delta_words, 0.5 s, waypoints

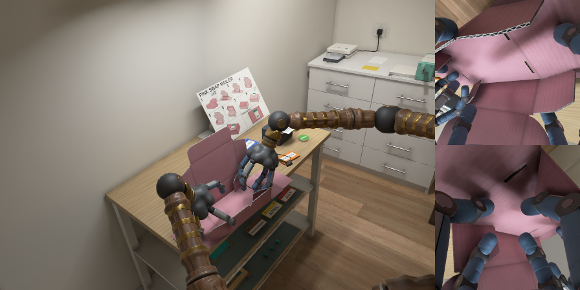R 51 831 968, -45 84 -30, -57 -53 -63, 55, tips 0 -37 179, 37 0 179, 0 37 179, -36 1 179. L -100 815 824, 32 83 45, -50 55 -67, 151, tips 0 86 179, 91 2 178, 0 -85 179, -89 0 179. Base. Camera 1683, -5 54 84, 100 10 0

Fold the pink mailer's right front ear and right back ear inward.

R down 1 near 1 tipaway 0 open 1t500500500i502502500m500500500r497500501 L right 1 down 5 away 1 tipaway 1 tipright 1 close 12t500496501i490499502m500506501r509500501 B500500500
